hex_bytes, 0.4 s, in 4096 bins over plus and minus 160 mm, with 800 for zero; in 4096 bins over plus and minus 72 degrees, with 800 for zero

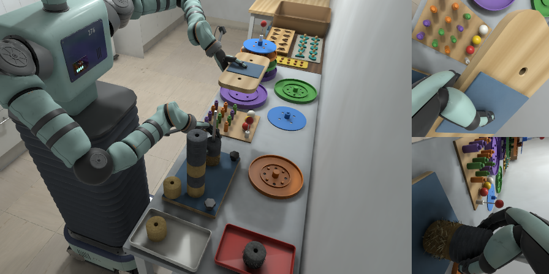R 51 687 725, 53 76 -36, 56 0 83, 52, tips 13 6 105, 18 71 105, 3 71 105. L 157 492 913, 88 0 -47, 0 -100 0, 15, tips 12 -26 104, 18 -53 105, 4 -53 105. Base. Camera 787, 3 67 74, 100 -4 0

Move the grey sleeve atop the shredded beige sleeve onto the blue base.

76B80474E80080080091980F8B47ED7FB76B7F37FD7B27F5800800800800800800FFA800800800800800800800800800800800800
